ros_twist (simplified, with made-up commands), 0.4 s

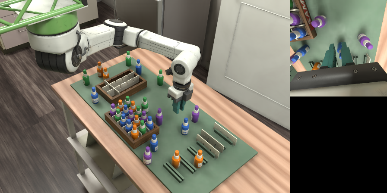R 719 -143 124, -1 1 -100, 100 3 -1, 18. Base. Camera 62 -747 992, 46 58 -67, 78 -62 0

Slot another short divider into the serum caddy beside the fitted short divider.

twist: {linear: {x: 0.078, y: -0.270, z: -0.024}, angular: {x: 0.00, y: -0.01, z: -0.02}}
gripper: {position: 0.018}
cmd_vel: {linear: {x: 0.000, y: 0.000}, angular: {z: 0.000}}
